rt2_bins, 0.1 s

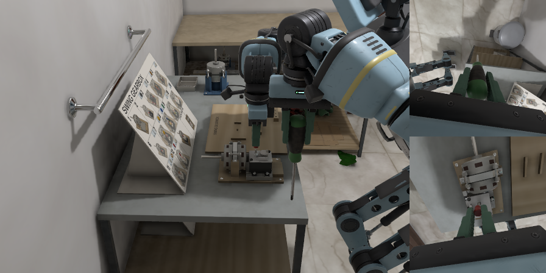R 489 60 119, 0 0 -100, -5 -100 0, 15. L 440 349 299, -1 0 -100, 99 -16 -1, 31. Base. Camera 596 1053 721, 3 -86 -51, -100 -2 -3

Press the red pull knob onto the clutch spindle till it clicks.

0 128 128 128 128 128 128 254 128 128 128 128 128 128 255 128 128 128
